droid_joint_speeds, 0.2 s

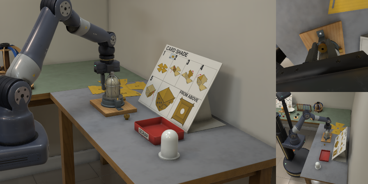R joints -33 46 68 0 67 -61, 505 294 81, -1 -1 -100, 100 8 -1, 27. Torso joints 395. Camera -25 -1437 632, 35 89 -30, 93 -37 0

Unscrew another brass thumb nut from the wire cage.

[0.04, -0.08, 0.13, 0.00, -0.06, -0.04, 0.76, 0.000]
